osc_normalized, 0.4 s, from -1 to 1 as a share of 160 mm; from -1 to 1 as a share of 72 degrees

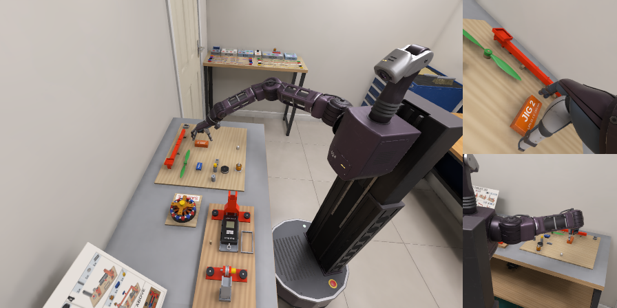R 591 -441 905, 1 0 -100, 96 -26 0, 81, tips 13 -10 103, 20 87 105, 5 89 105, -8 34 56, -18 33 50. Base. Camera 641 480 1614, -17 -73 -66, -98 19 4

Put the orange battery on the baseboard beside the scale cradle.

[0.019, 0.007, -0.073, 0.000, 0.000, 0.000, -0.99, 0.000, 0.000, 0.000, 0.000, 0.000, 0.000, 0.000, 0.000, 0.000, 0.000, 0.000, 0.000, 0.000, 0.000, 0.000, 0.000, 0.000, 0.000]
